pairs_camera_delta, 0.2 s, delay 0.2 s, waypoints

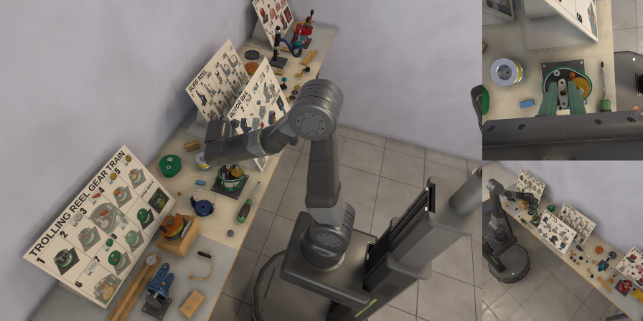R -41 1 1143, 13 37 92, 92 31 -25, 16. Base. Camera 1822, 0 -64 -77

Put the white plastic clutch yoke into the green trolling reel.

position x=+0 y=+10 z=+10 rotation rx=-0.1 ry=+0.0 rz=+0.1 grip=-16 | base forward=+0 left=+0 turn_left=+0.0
